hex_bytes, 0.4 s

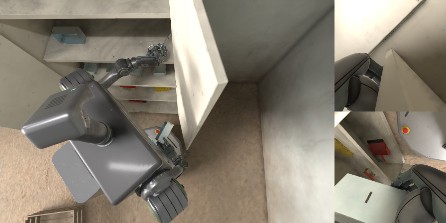R -140 1310 155, -52 -39 76, -35 91 23, 85, tips 18 5 148, 25 108 150, 5 109 149, -15 109 144, -33 107 130. L -103 846 617, 55 -9 83, -83 -10 54, 19, tips 18 -38 148, 28 -75 149, 7 -75 149, -12 -51 66, -26 -50 60. Camera 1994, -8 96 27, 100 8 0

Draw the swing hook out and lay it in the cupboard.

8008008008008008006288008008008008008008008008008008008008008008008BB7FF7E58898BE83BF72800800800800800800800800800800800800800800800
